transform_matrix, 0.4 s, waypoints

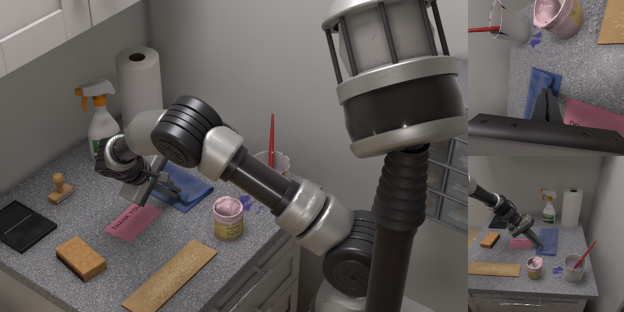R 587 -158 941, -1 -64 -77, 1 77 -64, 4. Camera -378 891 2149, 47 -63 -61, -81 -59 -1
matrix: -1.000 0.006 -0.008 0.587 0.009 0.770 -0.638 -0.158 0.002 -0.638 -0.770 0.941; gripper: 0.004

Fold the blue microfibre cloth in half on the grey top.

matrix: -1.000 0.006 -0.007 0.587 0.009 0.768 -0.640 -0.154 0.001 -0.641 -0.768 0.941; gripper: 0.020
